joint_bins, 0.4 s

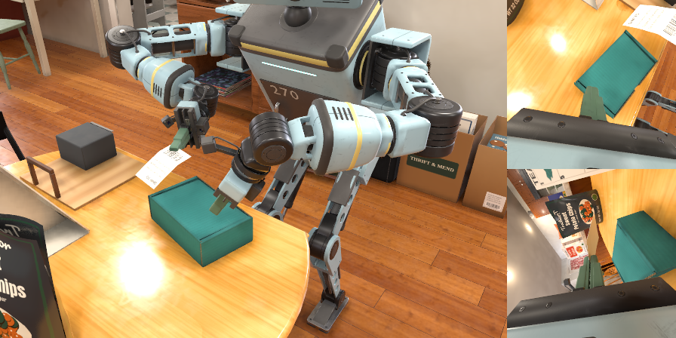R joints 126 41 -113 137 -10 -73 18, 531 -78 157, 91 38 -16, -17 0 -98, 0. L joints 127 38 -90 83 -70 65 -31, 628 134 137, 13 -52 -84, -95 -30 4, 0. Torso joints 301. Base. Camera 1184 651 690, -68 -52 -52, -61 80 0

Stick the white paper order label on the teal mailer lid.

111 72 142 98 139 94 132 0 113 95 144 87 149 139 66 1 129 128 128 128
